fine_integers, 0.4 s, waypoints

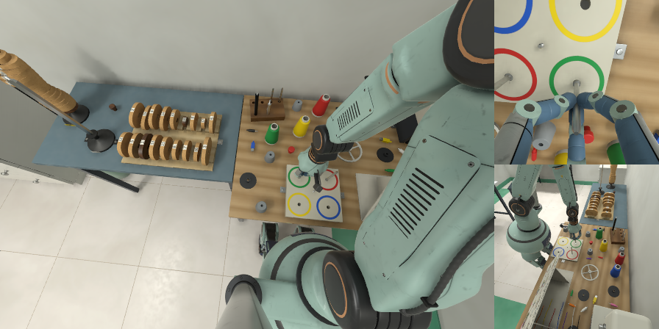R 277 33 84, 0 0 -100, 40 92 0, 2, tips 0 -9 146, 7 4 146, -8 5 146. Base. Camera 29 216 740, 36 4 -93, 11 -99 0
27684,3302,8381,-6417,-30737,67,186,0,-876,14614,737,435,14608,-829,458,14599,0,0,0

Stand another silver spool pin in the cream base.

27788,3318,8209,-6415,-30737,67,8,0,311,13923,-817,-467,13551,575,-445,13641,-4,-23,0
